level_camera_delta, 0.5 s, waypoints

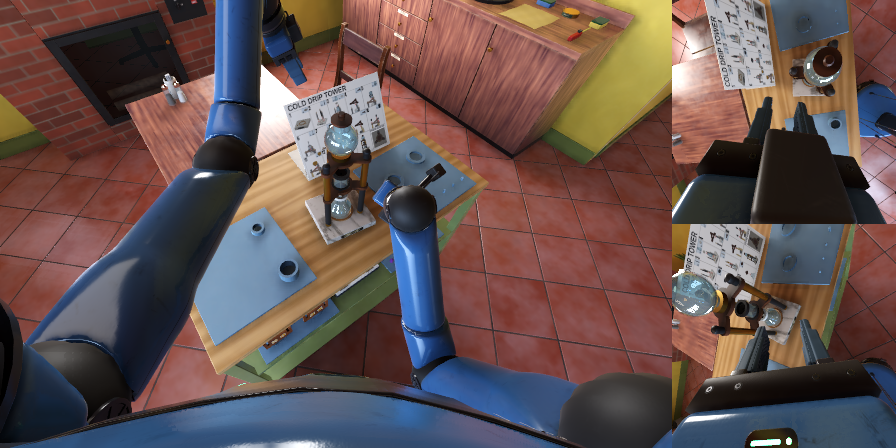R 132 544 420, 6 75 66, 81 35 -47, 45. L -89 377 666, 29 91 28, 25 21 -95, 33. Base. Head 3 57. Camera 917, 0 84 54, 100 0 0

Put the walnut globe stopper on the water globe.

R501500500 L489495503503498499500 B500500500 E500500
